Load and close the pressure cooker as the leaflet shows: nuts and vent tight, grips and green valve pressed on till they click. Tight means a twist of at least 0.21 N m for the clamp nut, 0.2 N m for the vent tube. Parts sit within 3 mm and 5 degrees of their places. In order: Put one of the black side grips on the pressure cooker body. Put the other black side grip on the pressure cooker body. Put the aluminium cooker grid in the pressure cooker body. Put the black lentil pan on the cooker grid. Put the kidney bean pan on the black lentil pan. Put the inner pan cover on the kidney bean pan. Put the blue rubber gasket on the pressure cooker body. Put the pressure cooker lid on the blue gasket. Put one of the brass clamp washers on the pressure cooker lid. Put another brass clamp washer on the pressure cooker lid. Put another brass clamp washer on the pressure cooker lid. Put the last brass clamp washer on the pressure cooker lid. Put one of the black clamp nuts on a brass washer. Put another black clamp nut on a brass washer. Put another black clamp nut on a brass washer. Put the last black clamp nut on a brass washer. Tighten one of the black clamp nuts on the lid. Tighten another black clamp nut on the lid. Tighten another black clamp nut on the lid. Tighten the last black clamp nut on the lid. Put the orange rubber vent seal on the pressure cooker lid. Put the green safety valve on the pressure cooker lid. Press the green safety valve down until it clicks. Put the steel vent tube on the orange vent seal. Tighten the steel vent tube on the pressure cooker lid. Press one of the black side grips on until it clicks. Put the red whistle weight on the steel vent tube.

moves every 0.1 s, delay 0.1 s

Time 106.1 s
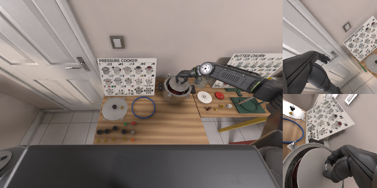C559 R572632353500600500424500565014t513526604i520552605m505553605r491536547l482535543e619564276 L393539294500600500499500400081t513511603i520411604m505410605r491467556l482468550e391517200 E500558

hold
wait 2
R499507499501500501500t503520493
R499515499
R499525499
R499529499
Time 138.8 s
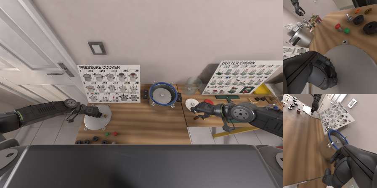C559 R582631294500600499424501565008t515525591i514554592m505536562r492533555l482533550e632547227 L423670306500600508400500501018t513479604i520448605m505448605r492465548l482465543e381572259 E500558

L500495500r499499499
L501491500
L502485500
L505478500
L511467501
L520458503500501500500
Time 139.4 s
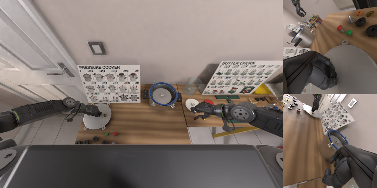C559 R582631293500600499424501565008t515525591i514554592m505536562r492533555l482533550e633547226 L424666306500600508400500501018t513479604i520448605m505448605r491464547l482465543e380570258 E500558

L530454506
L538454508
L543456510500501500500
L546459511500502499500
L548462511e506496520
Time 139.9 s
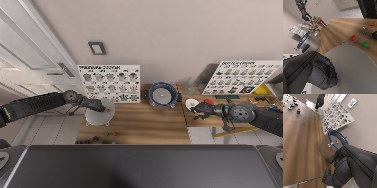C559 R582631294500600499424501565008t515525591i514554592m505536562r492533555l482533550e632547226 L436649310499600508400499502018t513479604i520448605m505448605r491464547l482465543e379565258 E500558

L550464511500502499500e508497524
L551466511t499487496e511497529
L552468511500502500500
L553470512
L554472512501502500500
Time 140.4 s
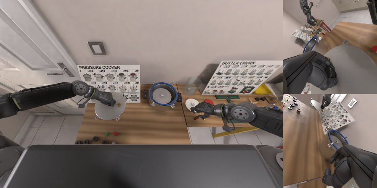C559 R582631293500600499424501565008t515525591i514554592m505536562r492533555l482533550e632547226 L456636314500600507400499504018t512478604i520448605m505448605r491464547l482465543e382564267 E500558

L555474512501502499500
L556476512501502499500
L557478513500502499500
L557480513500502500500e537501543
L557482513500502500500e538498541
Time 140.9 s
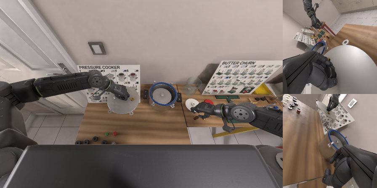C559 R582631293500600499424501565008t515525591i514554592m505536562r492533555l482533550e632547226 L478627319500600507400500507018t512478604i520448605m505448605r491464547l482465543e392565282 E500558

L557483513501502500500e542496540
L558485513501502499500e545498537
L558486513501502499500m500509496e549499535
L558488513501502499500e549500531
L558490513t501488498e552501528
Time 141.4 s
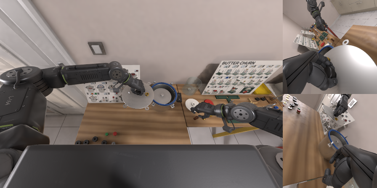C559 R582632293500600499424501565008t515525591i514554592m505536562r492533555l482533550e632547226 L501622325500600507401500510018t512478604i520448605m505448605r491464547l482465543e408565298 E500558

L558492513501502499500e555502525
L559494513e555502521
L559497513e558503518
L557501513501501500500e560505514
L553507512e557508509
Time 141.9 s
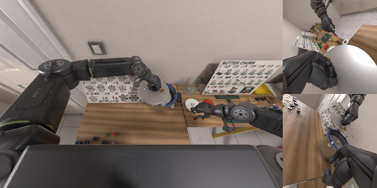C559 R582632293500600499424501565008t515525591i514554592m505536562r492533555l482533550e632547226 L525620331501600507401500512019t512479605i520448605m505448605r491464547l482465543e430565308 E500558

L547513511e553511504
L536518508501501499500e542513500
L524520505e531514498
L512515502501500499500e518510498
Le509506499
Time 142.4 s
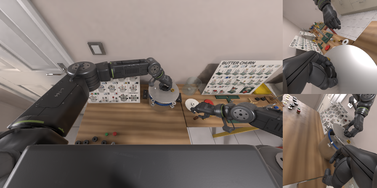C559 R582632293500600499424500565008t515525591i514554592m505536562r492533555l482533550e631547226 L541626334500600507401499514019t512479605i520448605m505448605r491464547l482465543e449569309 E500558

hold
hold
Lt501487497i499504499
L499498499
L498500500
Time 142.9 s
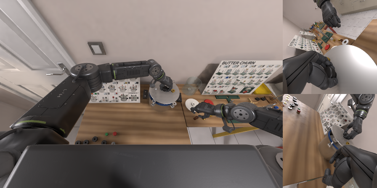C559 R582632293500600499424500565008t515525591i514554592m505536562r492533555l482533550e632547226 L542628335501600508401500513019t512479605i520448605m505448605r491464547l482465543e451571309 E500558

L497503500501498499500
L497506500
L497507499
L498507499500499500500
L499506499
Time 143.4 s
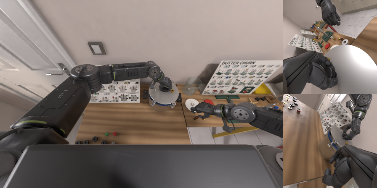C559 R582632293500600499424500565008t515525591i514554592m505536562r492533555l482533550e632547226 L542630335501600508401500511019t513479605i520448605m505448605r491464547l482465543e451572309 E500558

L499505499
L499505499
L499504499
hold
hold
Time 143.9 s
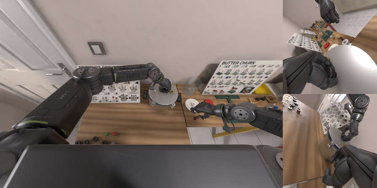C559 R582632293500600499424500565008t515525591i514554592m505536562r492533555l482533550e632547226 L542633335501600508401500511019t513479605i520448605m505448605r491464547l482465543e451574308 E500558

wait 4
L498497498
hold
hold
hold
L499500498
L499502498
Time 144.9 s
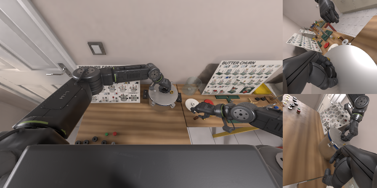C559 R582632293500600499424500565008t515525591i514554592m505536562r492533555l482533550e632547226 L542634335501600508401500511019t513479605i520448605m505448605r491464547l482465543e451574308 E500558

L499504498
L498505498t500490497i499503499m500507496
Lt500497499i500501500m500503499
Lt500501500i500499500m500499500
L499499499t500501500m500499500
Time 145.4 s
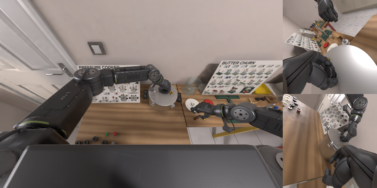C559 R582632293500600499424500565008t515525591i514554592m505536562r492533555l482533550e632547226 L542636335501600508401500511019t513479604i520448605m505448605r491464547l482465543e451575308 E500558

Lt500502500i500498500m500498500
L499499499t500502500i500497500m500498500
Lt500505500i500492500m500493500r500501501l500500501
Lt500509500i500485500m500487500l501502502
Lt500509500m500487500r500501505l500501503
Lt500505500i500493500r500501504l501502504
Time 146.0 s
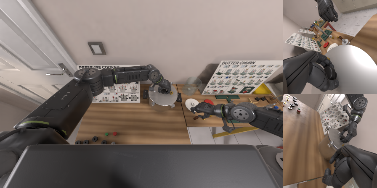C559 R582632293500600499424500565008t515525591i514554592m505536562r492533555l482533550e632547226 L542636335501600508401500511035t512486605i520438605m505439606r491465548l482466544e452575308 E500558

Ll500501505
Lr500501503
hold
hold
Lr500500502
hold
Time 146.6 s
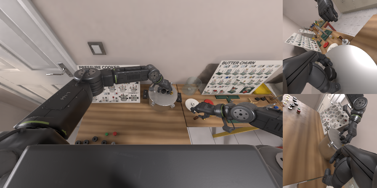C559 R582632293500600499424500565008t515525591i514554592m505536562r492533555l482533550e632547226 L542636335501600508401500511048t512491605i520431605m505431606r491467555l482468549e452575308 E500558

Ll501500501
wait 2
L499492499
L499485499
L499478499
L499477498e497486504
L499483498
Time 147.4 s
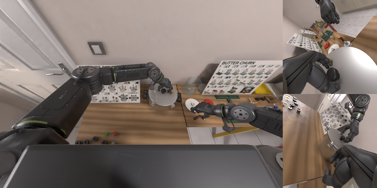C559 R582632293500600499424500565008t515525591i514554592m505536562r492533555l482533550e632547226 L542631335501600508401500511048t512491605i520431605m505431606r491467555l482468550e451574308 E500558

hold
hold
L499498499
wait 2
Li500499500m500501499
Lt500504501i498494501m499511495
Lt500511501i496487501m499525483
